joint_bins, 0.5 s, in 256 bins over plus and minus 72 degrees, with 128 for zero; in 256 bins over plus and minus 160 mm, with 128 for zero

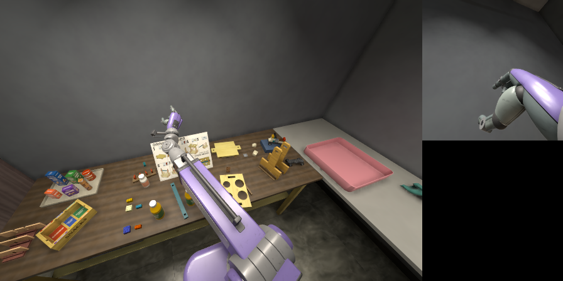R joints -20 92 33 65 35 -18, 755 163 484, 95 27 -13, 29 -71 64, 41, tips 15 6 122, 15 89 122, 6 36 87, -9 32 78, -19 32 71. Torso joints 691. Base. Camera 35 146 897, 70 -23 -67, -31 -95 0

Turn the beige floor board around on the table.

156 128 127 116 83 127 114 128 128 128 128 128 128 128 128 128 128 128 128 128 128 128 128 128 128 128
